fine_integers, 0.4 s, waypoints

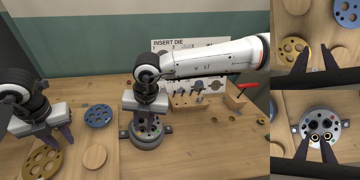R 402 -17 78, 0 0 -100, -11 -99 0, 31. L 339 256 70, 0 0 -100, 40 -92 0, 38. Base. Camera 153 3 501, 73 3 -68, 3 -100 0
40191,-1722,7808,-31359,1720,29,3128,33940,25621,6998,30739,6457,45,3764,0,0,0

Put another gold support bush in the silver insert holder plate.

40199,-1832,8618,-31357,1731,27,3828,33938,25599,7024,30739,6457,44,3764,0,-1,0
